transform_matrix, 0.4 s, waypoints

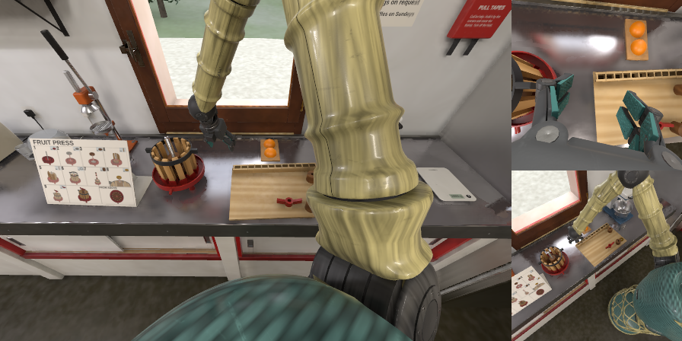R 715 -372 249, 22 -34 -91, -84 -55 0, 84. Base. Head -40 45. Camera 113 -52 753, 54 -45 -71, -64 -77 0
matrix: 0.502 -0.835 0.224 0.715 -0.763 -0.550 -0.340 -0.372 0.407 0.000 -0.914 0.249; gripper: 0.084
base: 0.000 0.000 0.000
head: -0.698 0.785

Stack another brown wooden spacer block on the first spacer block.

matrix: 0.456 -0.881 0.130 0.628 -0.844 -0.474 -0.252 -0.479 0.284 0.005 -0.959 0.204
head: -0.696 0.785
